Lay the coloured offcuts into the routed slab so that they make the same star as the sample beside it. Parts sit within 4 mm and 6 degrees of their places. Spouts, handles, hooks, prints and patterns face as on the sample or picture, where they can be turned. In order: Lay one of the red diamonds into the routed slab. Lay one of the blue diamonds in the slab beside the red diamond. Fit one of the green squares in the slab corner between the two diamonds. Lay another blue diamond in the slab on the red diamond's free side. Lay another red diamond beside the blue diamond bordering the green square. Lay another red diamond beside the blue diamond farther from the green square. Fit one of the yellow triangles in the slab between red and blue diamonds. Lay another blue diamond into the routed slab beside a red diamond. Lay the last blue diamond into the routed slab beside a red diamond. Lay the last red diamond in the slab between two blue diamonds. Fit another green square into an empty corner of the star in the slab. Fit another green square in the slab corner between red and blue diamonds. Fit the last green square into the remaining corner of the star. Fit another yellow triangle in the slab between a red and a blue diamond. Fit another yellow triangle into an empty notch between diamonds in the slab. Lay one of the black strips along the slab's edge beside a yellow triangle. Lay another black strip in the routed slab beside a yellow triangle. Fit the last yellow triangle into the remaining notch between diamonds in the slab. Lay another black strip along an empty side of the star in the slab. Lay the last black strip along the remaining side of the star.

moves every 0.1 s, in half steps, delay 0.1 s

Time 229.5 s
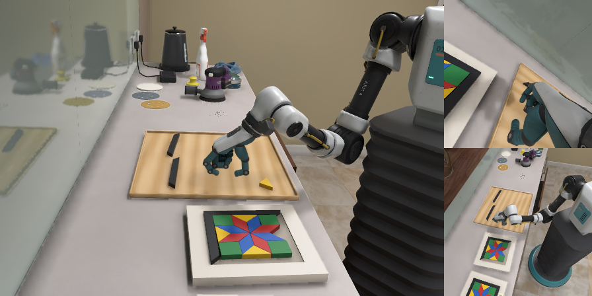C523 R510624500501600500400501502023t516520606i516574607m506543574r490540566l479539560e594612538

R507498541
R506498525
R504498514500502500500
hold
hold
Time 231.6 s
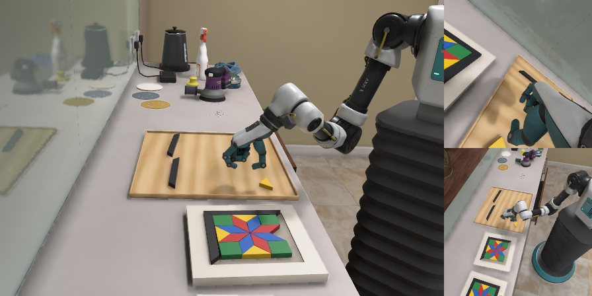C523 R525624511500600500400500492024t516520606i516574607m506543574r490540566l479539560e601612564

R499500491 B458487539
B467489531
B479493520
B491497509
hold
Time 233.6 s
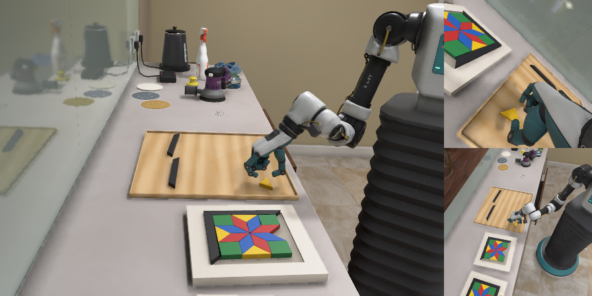C523 R536631513500600500402500480024t516520606i516574607m506543574r490540566l479539560e608613574

hold
hold
R502506501
R504512501502500501500
R504518501
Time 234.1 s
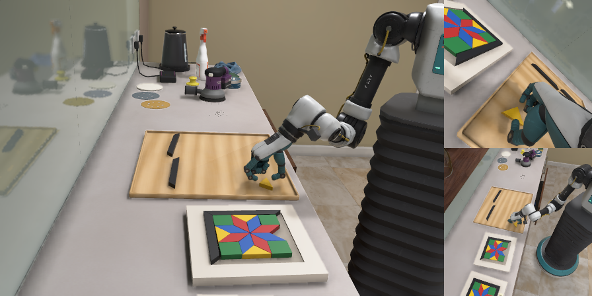C523 R536634513500600500402500480024t516520606i516574607m506543574r490540566l479539560e609614575

R503514499
R503510499
R502504501
hold
hold
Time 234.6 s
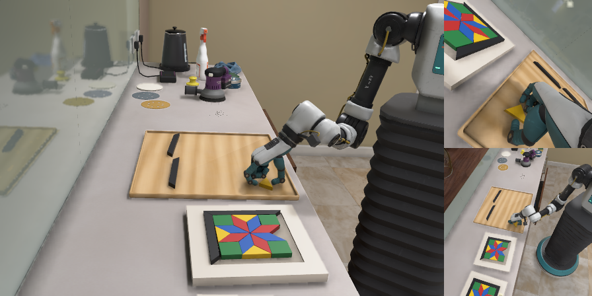C523 R536637513500600501402500480024t516520606i516574607m506543574r490540566l479539560e610614575

hold
hold
R501498496t501505500i501495500
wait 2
Rt500502500i500496500
R502496501i500496500
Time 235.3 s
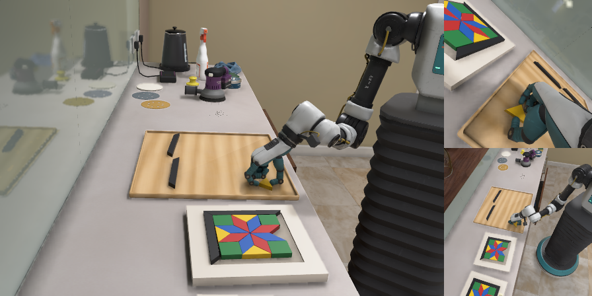C523 R536637513500600501402500480016t517525606i517569607m506543574r490540566l479539560e610614575

Rt500502500i500496500
Rt500499500i500499500l500500499
Rt500501499i500498499m500500497r500500498l500500498
Rt500504500i500496500m500501500r499500500l500499500
Rm500500501l500500501
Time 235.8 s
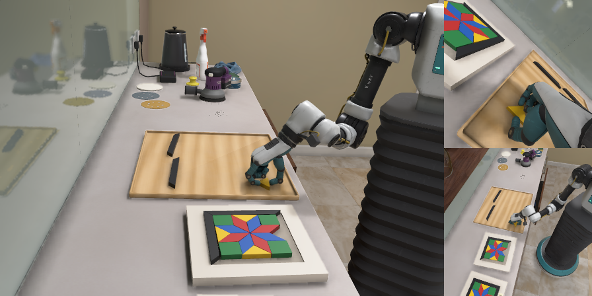C523 R536637513500600500402500480013t517526606i518565607m507543573r490540565l479539558e610614575

Ri500496501r500500501
Rt500499500i500499500
Rt500500499i500499499m500500498r500501498l501500498
Rm500500497r500500497
Rt500501500m500500499r500500499l500500499
Rt500500501i500500501m500500502r500500502l499500502
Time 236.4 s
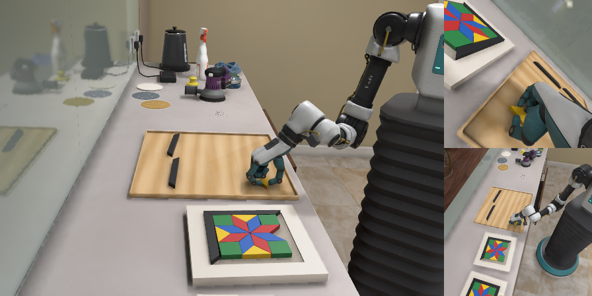C523 R536637513500600501402500480009t517529606i518562607m507543572r490540564l479539558e610614575

Rt500498501i500503501m500500502r500500502l500500502
Rt499495501i499505501l500500501
Rt499491501i498511500
Rt500494500
hold
Rl501500500
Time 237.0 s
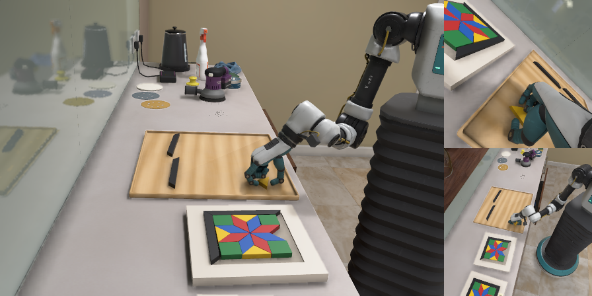C523 R536637513500600501402500480022t516521607i517572608m507543574r490540566l478539560e610614575

R503494499
R503488499
R503480499
R503474499
R503476499
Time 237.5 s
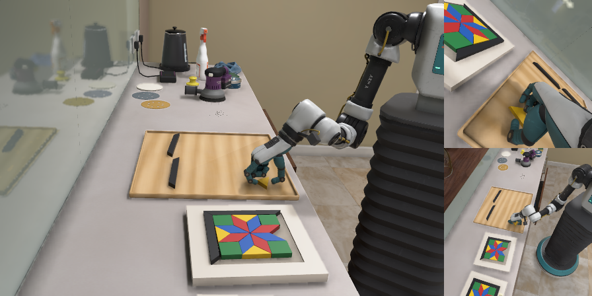C523 R536635513500600500402500480023t517521607i516574608m507543574r490540566l479539560e610614575

hold
hold
hold
R502488501500504500500
R501480503500508500500
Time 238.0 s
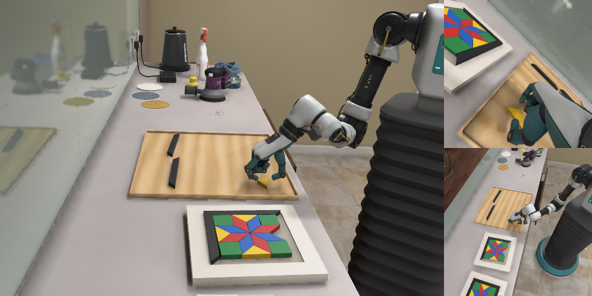C523 R536633513500600501402500480023t517521607i516574608m507543574r490540566l479539560e609614574

R499476502500514500500
R501482504502520501500
R501488504504526501500
R500492506506530502500
R498498506506530502500
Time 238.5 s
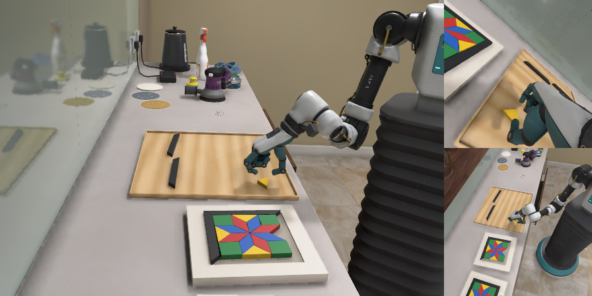C523 R536629514500600502400500496023t517521607i516574608m507543574r490540566l479539560e609613570

R498504506506530502500
R500510506504526499500
R501514504504520499500
R501514504502514501500
R501512503502510501500
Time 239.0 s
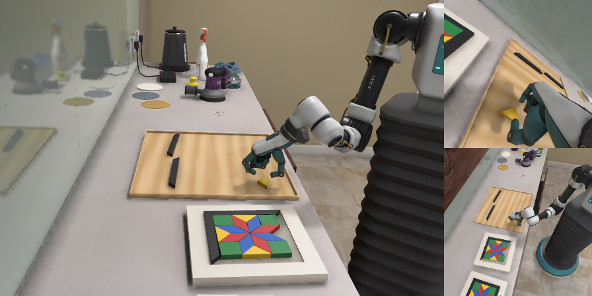C523 R535632515500600506402499518023t517521607i516574608m507543574r490540566l479539560e610613564

R501506503500506500500
hold
hold
hold
R503504499502498501500
R504512499502496501500
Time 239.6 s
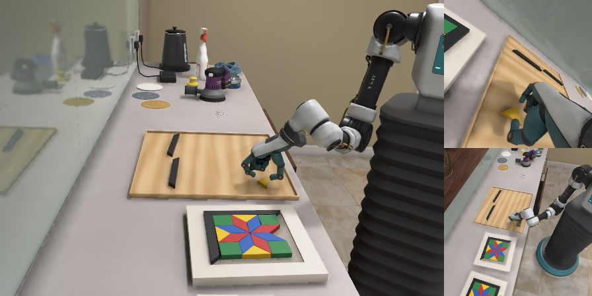C523 R535633516501600506402499520023t517521607i516574608m507543574r490540566l479539560e610613564

R504518499
R503516499
R503510499
hold
R502500501
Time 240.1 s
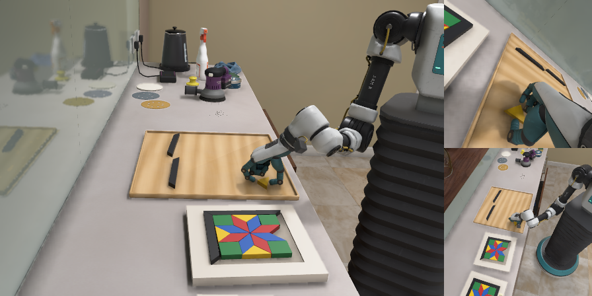C523 R535637516500600506402499519023t517521607i516574608m507543574r490540566l479539560e611613565

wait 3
Rt501506500i501495500
hold
Ri501495500
Ri501495500
Rt499496499i500499499
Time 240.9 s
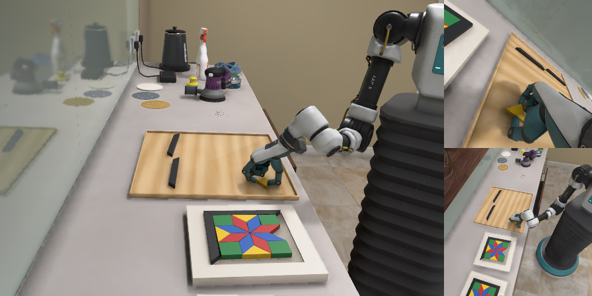C523 R535637516500600506402499519015t518526607i517569608m507543574r490540566l479539560e611613565

Rt499498499i500498499m500500498r500500498l500500499
Rt499500499m500500497r500500497l500500497
Rt500502499i500497499m500500497
Rm500500497r500500497l500500497
Rt500502500r500501498l500501498
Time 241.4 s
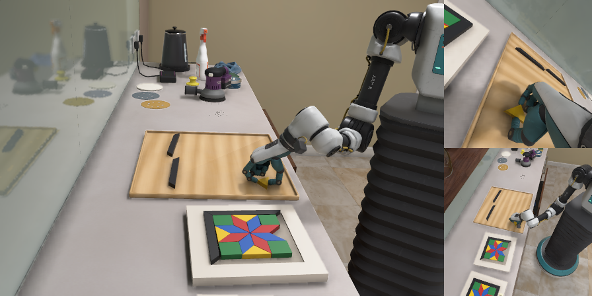C523 R535637516500600506402499519016t517524606i517567607m507543571r490540563l479539557e611613565

Rm500501498r500501498
R503494499i500497500
R503484499
R503472497m500500499
R502460488500498500500
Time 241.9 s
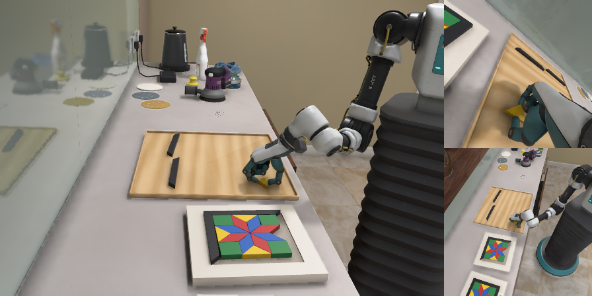C523 R535636516500600506402499519015t517525607i517567608m507544569r490541561l478540555e611613565

R503452473499496502500
R504454451499494502500
R505460428499490504500
R506470407500488506500
R505480396499486510500
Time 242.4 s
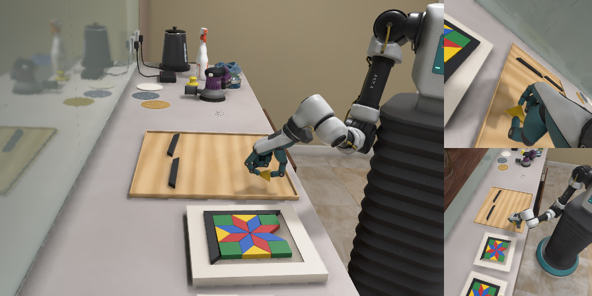C523 R536626505498600506401498514015t517525607i517567608m507544568r490541561l478540555e612610551

R507488391497486509500
R507494391496486511500
R507496393496486511500
R507498391496484511500
R507498393496484511500
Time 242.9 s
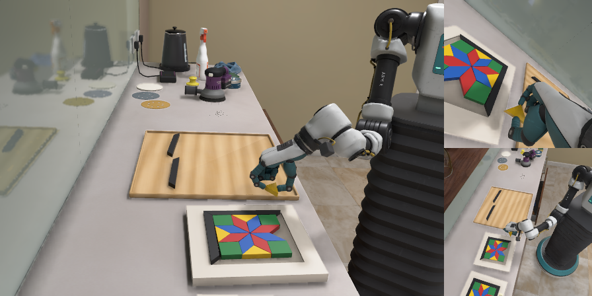C523 R536625481490599504401490503015t517525607i517567608m507544568r490541561l478540555e615604537

R507502397494486511500
R509504406495488509500
R506508420496488507500
R505510434496490505500
R505512449497492501500
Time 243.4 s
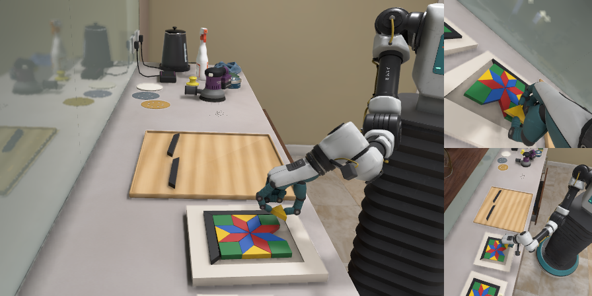C523 R537626456483598500402483492015t517525607i517567608m507544568r490541561l478540555e615595524

R504508463
R504506476500496500500
R504502489
hold
hold
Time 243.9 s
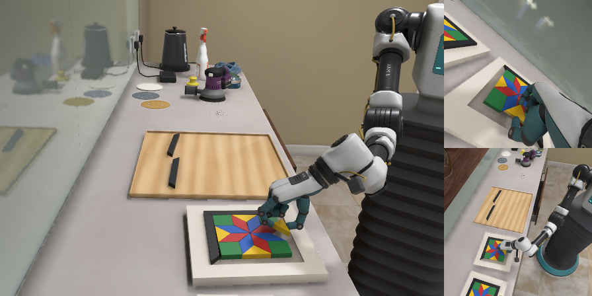C523 R537629448482598499402482488015t517525607i517567608m507544568r490541561l478540555e613590520

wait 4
R501496503
hold
hold
hold
R504502501500502500500
R504508501502502501500
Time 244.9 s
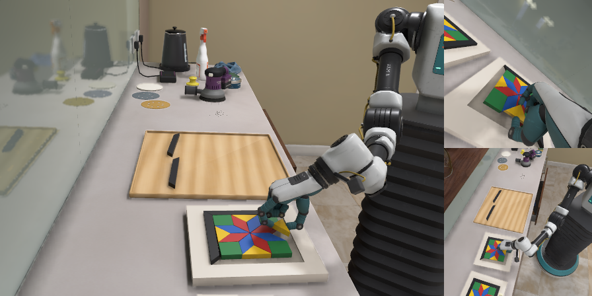C523 R537629448482598498402482488015t517525607i517567608m507544568r490541561l478540555e613590520

R504512501
R502510501
R499504502
R499500502
R499498502
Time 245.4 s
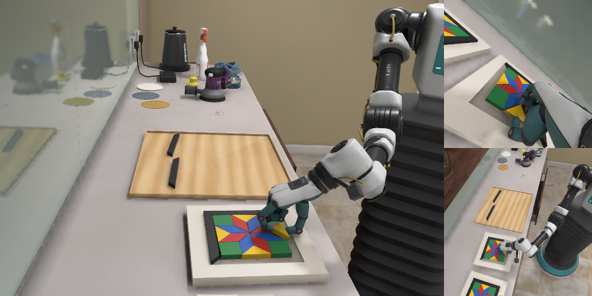C523 R537632448482598499402482489015t517525607i517567608m507544568r490541561l478540555e613590520

hold
hold
R502496501i501498499
Rt500501500i500499500
Rt500499500i500501500
Rt499496500i499503500
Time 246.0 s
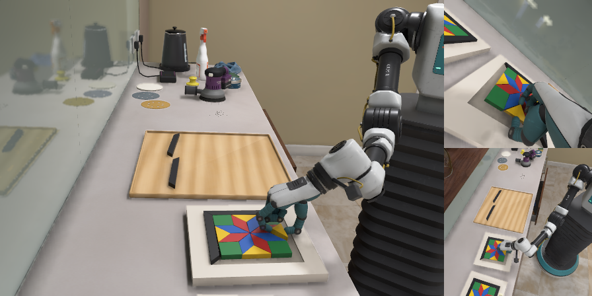C523 R537632448482598499402482489015t517525607i517567608m507544568r490541561l478540555e612590520

Rt499495500i499504500
hold
Rt500499500i500503500m500500503r500500502l500500502
Rt501501499i500501499m500500504l500499503
Rm500500505
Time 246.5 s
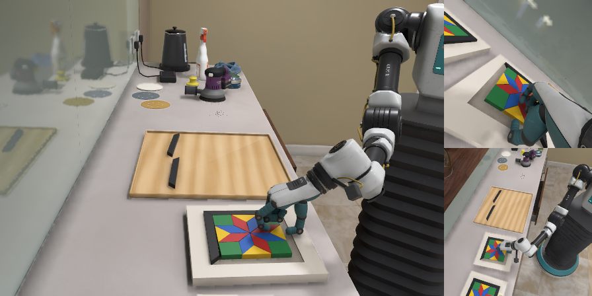C523 R537632448482598499402482489022t516520607i517572608m507544569r490541562l478540556e612590520

R500496500r500500502l501499502
R496496501r500500502
Rm500500501r500500502l501500501
Rr500500502l500500501
hold
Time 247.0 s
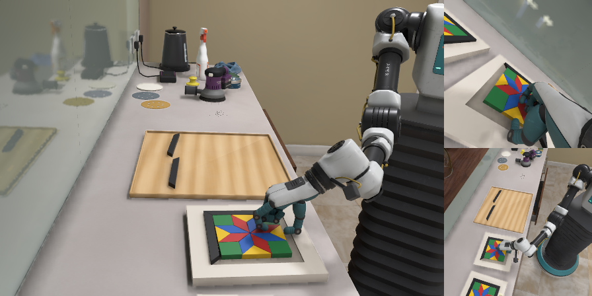C523 R536632448482598499402482489021t517522606i517572608m507544574r490541565l479539559e612590520

hold
R504484501
R501472503
R488468517499502502500
R473474537t500505500i500495500
R454482561500502500500
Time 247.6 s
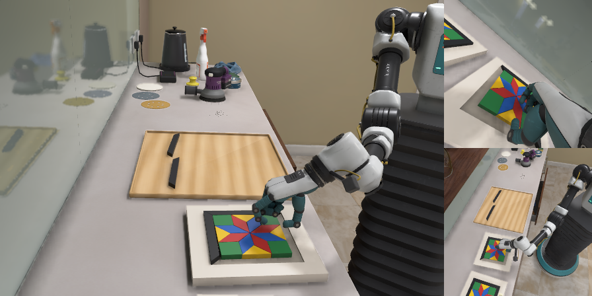C523 R534628450481598499402481490021t517522606i517572608m507544574r490541566l479539560e612590520

R443486574501502496500
R433492585502502494500t500499500i500499500
R431494586500502494500t500499500i500498499m500500498r500500498l500500498
R429496590500504494500t500498500i500499500m499500500r500499500l501500500
R429494592501504492500t500501500i500498500m500500499r500500499l500500499
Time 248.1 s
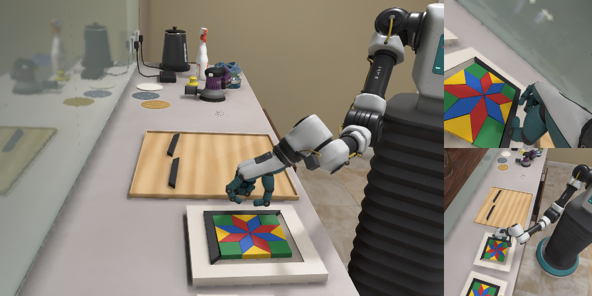C523 R519626469485599500402485491015t517525606i517566607m507544573r490541565l479539559e603596530

R427494591501502492500t500501500i500499500m500500501r500500501l500500501
R427496591501502492500t500502500m500500499r500500499l500500499
R427496591501502492500i500501500m500500501r500500501l500500501
R427494591500504494500
R429496590500504494500
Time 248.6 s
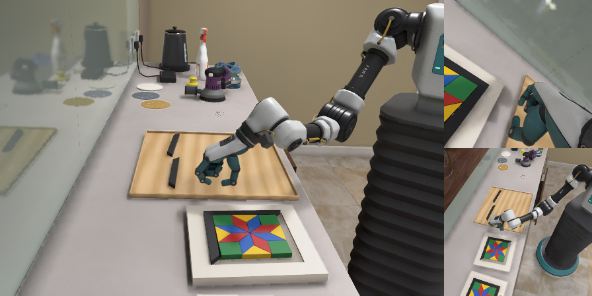C523 R501626491492600500401492493013t517527606i517566607m506544573r490540565l479539559e589597544

R429496590500504494500m500500501
R429498592501502492500
R429500590499502491500
R436508582
R444512572499502497500
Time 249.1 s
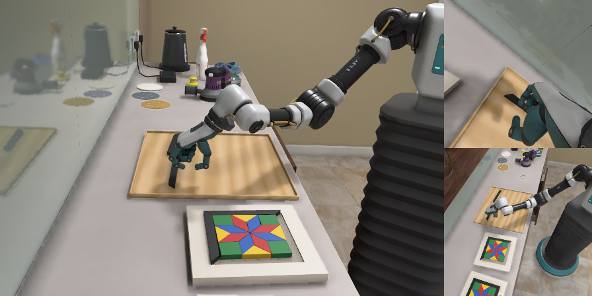C523 R481627514499600500400499496013t517527606i517566607m506544574r490540566l478539560e573591561

R457518557501502498500
R466518545
R480514529
R487512519
R497506509499502502500
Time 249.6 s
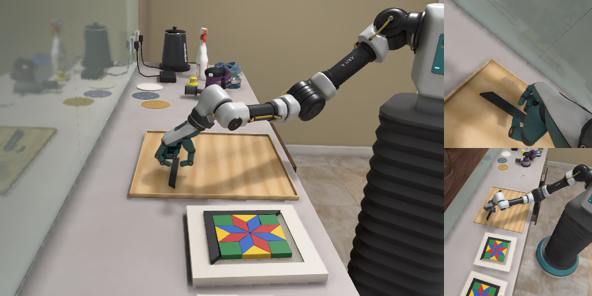C523 R473632524501600500400501496013t517527606i517566607m506544574r490540566l478539560e569588565

R501500504
hold
hold
hold
R504504499502498501500
R504512499
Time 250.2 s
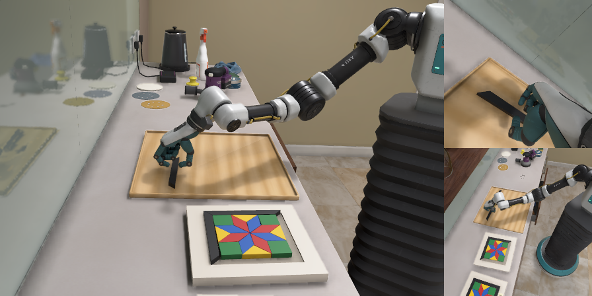C523 R473633525500600500400500497013t517527606i517566607m506544574r490540566l478539560e569588565

R503516499
R502514501
R502508501
hold
R504498501
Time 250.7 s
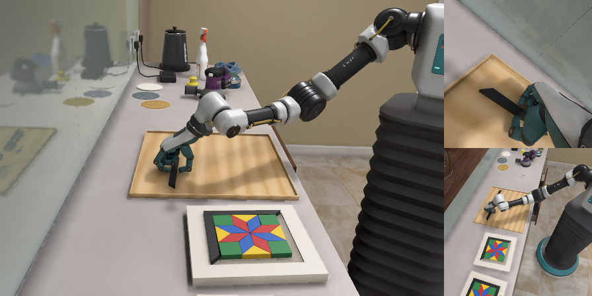C523 R473637525500600500400500496013t517527606i517566607m506544574r490540566l478539560e569589564

hold
Rt500505500i500495500
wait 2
Ri501495500
Rt500498500i500499500
Rt501500499i501497498m500500498r500500498l501500498
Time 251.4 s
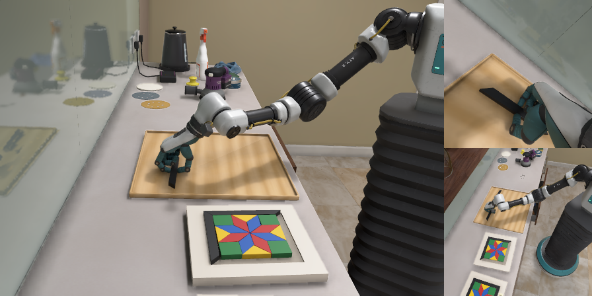C523 R473637525500600500400500496007t517531606i518562608m506544574r490540566l478539560e569589564

Rt501504498i501496497m500500497r500500497l501500497
Rm500500497
Rt500506498i500494498m500500497r500500497l501500497
Rm500500497r500500497
Ri501493498m500500497l500500498
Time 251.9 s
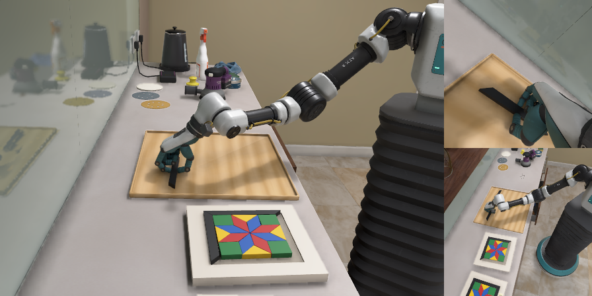C523 R473637525500600500400500496006t518531606i518561608m506544570r490540562l479539556e569589564

Rm500500497r500500497l500500498
Rm500500497l500500498
R504494501
R502484501m500500497r499501498l500501498
R504472499500498500500
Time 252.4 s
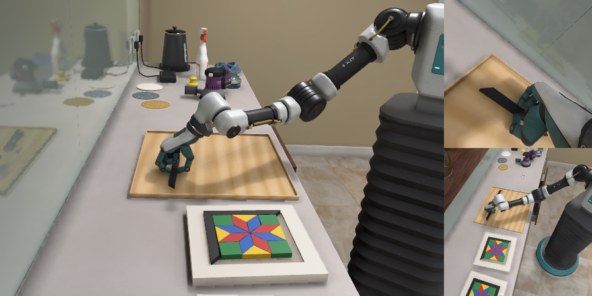C523 R473637525500600500400500496006t518531606i518561608m507544566r491540559l479539553e569589564

R511456491
R523450480m500501498r500501498l500501499
R541452461500498500500
R555460443
R568470430501498503500i501493496r500502499l500501499
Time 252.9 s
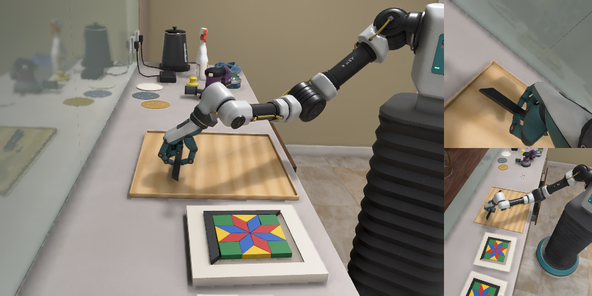C523 R478627520500600500400500495006t518532607i518561608m507545563r490542556l478541551e571590563

R575480422501496504500
R583490418498496506500
R582494420498496506500
R583496418
R581496417501496504500
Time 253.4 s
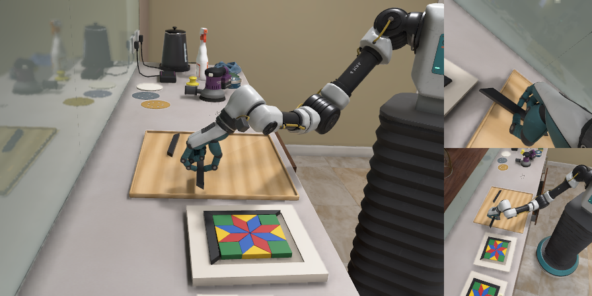C523 R494625503496600500400496493007t518531607i518561608m507545563r490543556l478542551e580596555

R583496416500496506500
R582498420500496506500
R582496420498498506500
R581496417498498506500
R583496418498496506500
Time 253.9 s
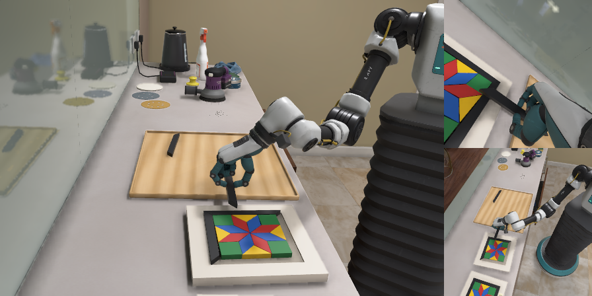C523 R515625481491600500401491490007t518531607i518561608m507545563r490543556l478542551e599599538

R581496417500496506500
R580498419501496504500
R579500421499496504500
R572504429499496504500
R564510437
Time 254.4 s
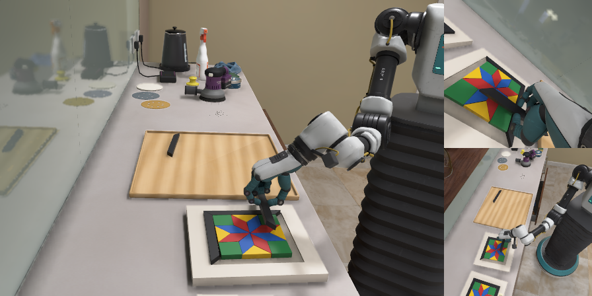C523 R534625461487599499402487487007t518531607i518561608m507545563r490543556l478542551e613596526

R551512448499498502500
R541512459
R530512472
R520508484
R511504493
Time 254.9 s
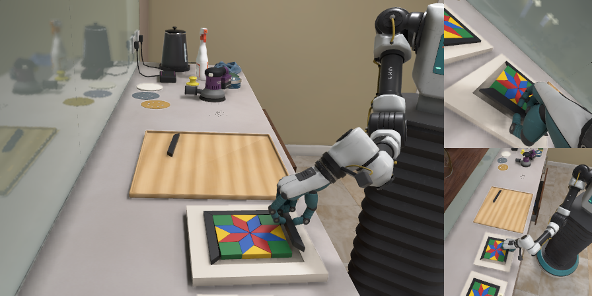C523 R543628451486599499402486486006t518531607i518561608m507545563r490543556l478542551e618593522

R507498498
hold
hold
R498498499497498501500
R497500497497498503500
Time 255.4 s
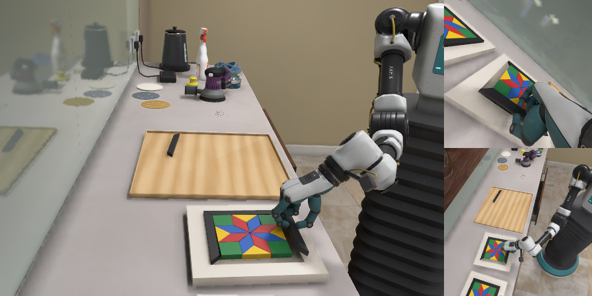C523 R545629449486599498402486486006t518531607i518561608m507545563r490543556l478542551e618593522

R496502499
R500504500
R502506501
R502506501
R500504500
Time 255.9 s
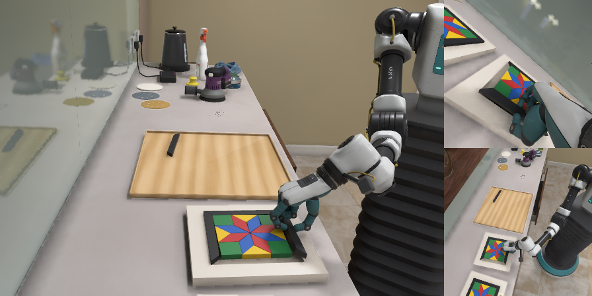C523 R544631449485599497402485485006t518531607i518561608m507545563r490543556l478542551e618593522

R499500502
R499496502
R499496502
hold
hold
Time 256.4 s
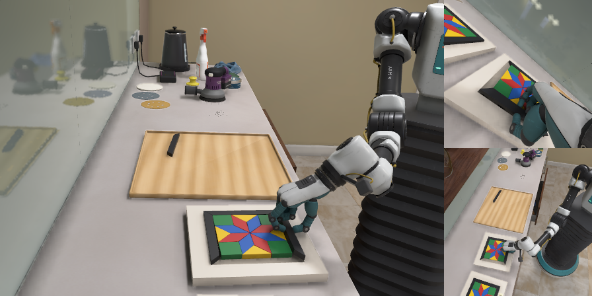C523 R543632449485599497402485485007t518531607i518561608m507545563r490543556l478542551e617594522

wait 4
Rt499504498i501495497
Rt500501499i500498499
Rt500499500i500501500
Rt500496501i499503500
Rt500495501i500504500
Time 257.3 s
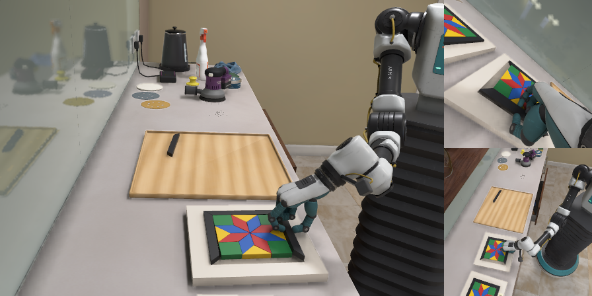C523 R543632449485599497402485485008t518530607i518562608m507545563r490543556l478542551e617594522

Rt500497500i500505500m500499504r500499502l500499501
Rm500498507r500498506l501498505
Rm500498508r500498504l500498504
Rm500500506r500497505l501499506
Rm500501505r500498504
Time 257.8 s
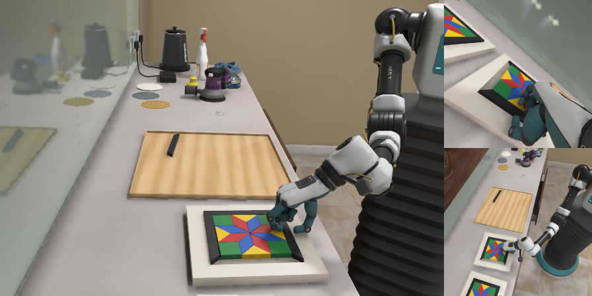C523 R543632449485599497402485485013t518527607i518567608m507543571r490541561l478540555e617594522

Ri500499500l501499504
Rr500500502l500500502
Rr500500502
Rr500501501l500500501
R502490501r500501501
R502476501r500501501
R496468513
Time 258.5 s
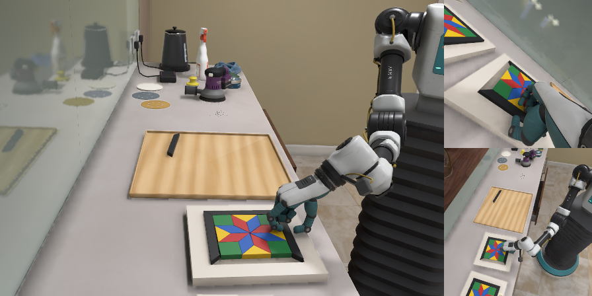C523 R543632449485599497402485485013t518527607i518566608m507544574r490540565l479539560e617594522

R485472533499502502500
R470482557500504500500i500501500
R457486576
R449490588501504498500
R445494595501504498500
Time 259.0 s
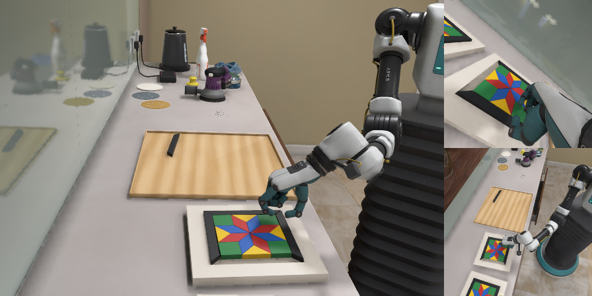C523 R536626461485599497402485487013t518527607i518567608m507544574r490540566l479539560e614599530

R443496601501504496500
R442496603501504496500
R439496604501504496500
R440496602501504496500
R440494602501504496500
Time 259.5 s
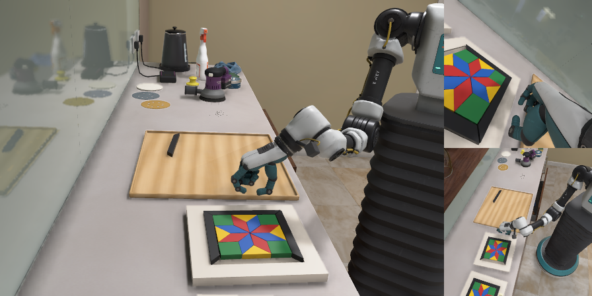C523 R523626483488599498401487490013t518527607i518567608m507544574r490540566l479539560e605605543

R443496601501504496500
R442496603501504496500
R442496603501506496500
R440494602499506496500
R440496602499504496500
